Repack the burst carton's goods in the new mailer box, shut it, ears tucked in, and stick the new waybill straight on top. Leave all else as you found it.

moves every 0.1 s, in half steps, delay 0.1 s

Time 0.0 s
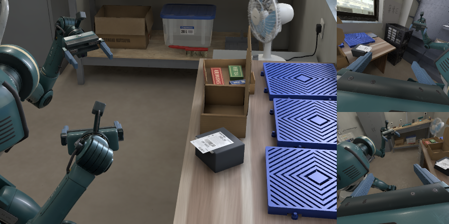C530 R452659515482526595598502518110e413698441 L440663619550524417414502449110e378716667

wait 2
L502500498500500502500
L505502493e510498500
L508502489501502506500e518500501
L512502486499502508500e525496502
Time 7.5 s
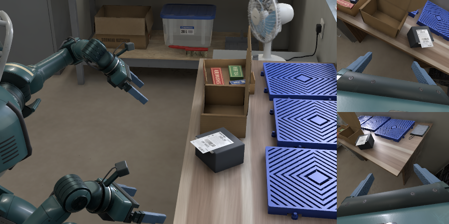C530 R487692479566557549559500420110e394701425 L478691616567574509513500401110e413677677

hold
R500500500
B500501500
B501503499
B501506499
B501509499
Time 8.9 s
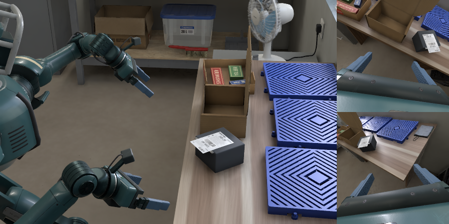C530 R489692492567557548558500419110e395702438 L483691629567574507511500401110e419677690

B505530495
B505531495
B506533495
B506534495
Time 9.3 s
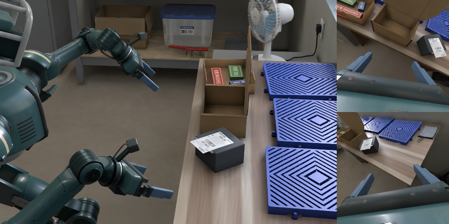C530 R492692502568557547557500418110e397702449 L488692640567574506510500400110e424677701

B506535494
B506537494
B507538494
B507539494
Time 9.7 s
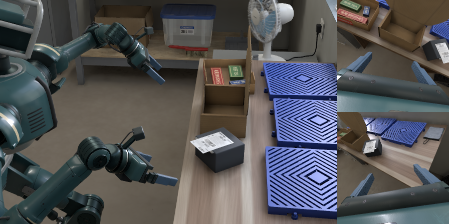C530 R495692517569557545555500417110e400702467 L494691654567574505508500400110e432677718

B507539494
B507540493
B507541493
B507541493
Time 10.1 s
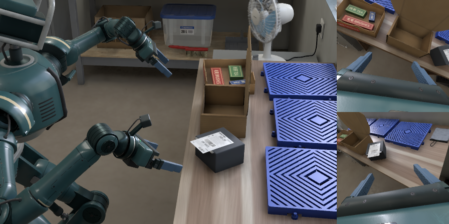C530 R499692531569557544554500416110e403702483 L500692668567574504506500400110e440677734

B507542494
B508541494
B508541494
B507541493
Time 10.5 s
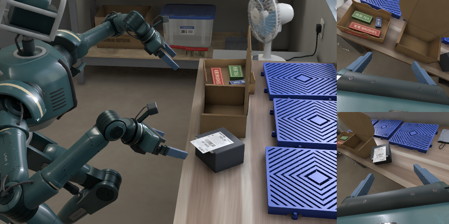C530 R503692545570557543552500415110e406701500 L507692683567574503504500400110e448677749

B507540493
B507539494
B507538494
B506537494
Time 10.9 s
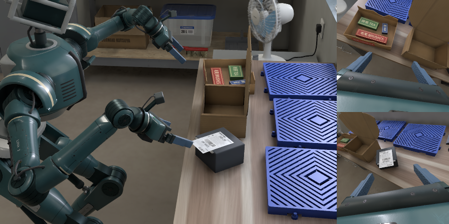C530 R507692558571557541551500414110e408701511 L513692695567574502503500400110e454677761

B506536494
B506535494
B506534495
B506532495
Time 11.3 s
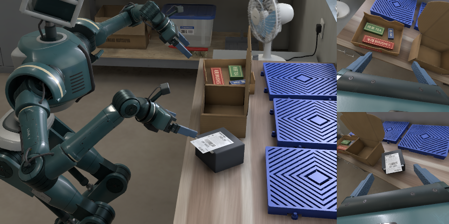C530 R511692570572557540549500413110e412701526 L519692707567574500501500400110e461677774

B505530495
B505528495
B505526496
B504525496
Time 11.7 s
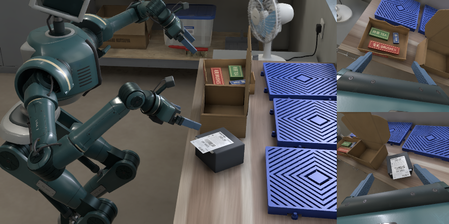C530 R514692580572557539548500412110e414702538 L524691717567574499499500400110e468677785

B504522497
B503520497
B503517497
B502515497
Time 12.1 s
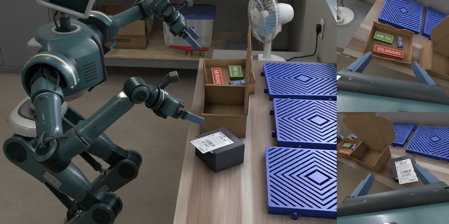C530 R517692588573557538547500412110e417701547 L529692725567574499498500400110e473677793

B502512498
B502509499
B502507499
B501505499
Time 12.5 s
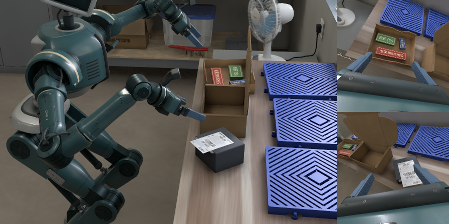C530 R518692591573557538547500411110e418701551 L531692728567574498498500400110e475677798

hold
hold
hold
hold
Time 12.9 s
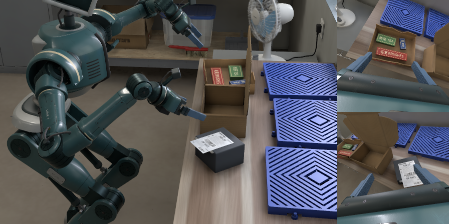C530 R518692592573557538546500411110e418701553 L531692729567574498498500400110e476677799

hold
L509504503502510502460
L519508503505520503460
L527512506507528505460
L529514505507534507468
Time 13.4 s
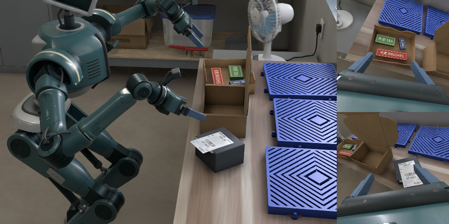C530 R518692592573557538546500411110e418702553 L534693729565575494488502401096e474678801

L532516507508536509500
L534516507507538507500
L532516507509538507500
L532514509509536507500
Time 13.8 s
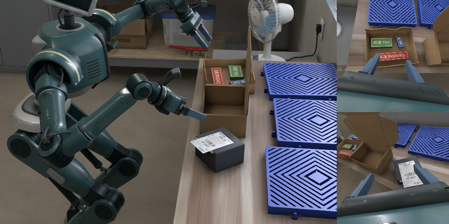C530 R518692592573557538546500411110e418702553 L540696730557580482462506408068e472679802

L532514507507536507500
L532516507507538507500
L530516509509538507500
L530516509509536507500
